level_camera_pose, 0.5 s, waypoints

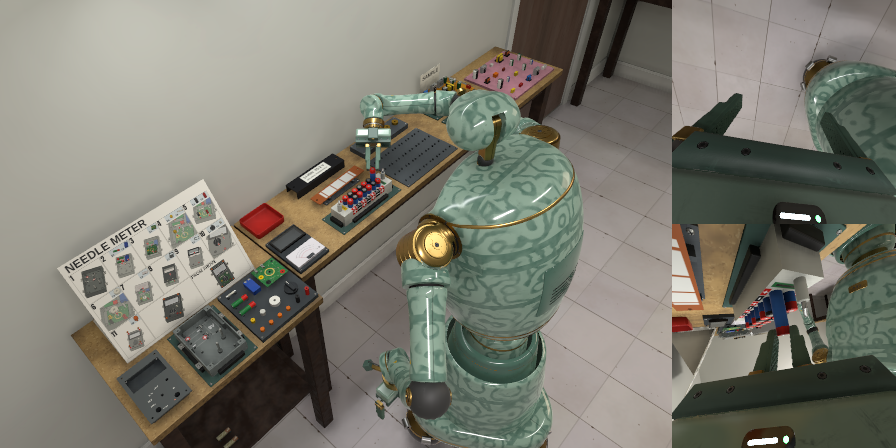R 41 1074 1293, -7 49 -87, 100 1 -8, 17. L 69 1486 714, 0 100 0, 70 0 71, 110. Base. Camera 1983, -5 71 70, 100 7 0
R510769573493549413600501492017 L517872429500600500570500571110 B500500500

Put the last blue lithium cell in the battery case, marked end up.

R510776573493549413600501492011
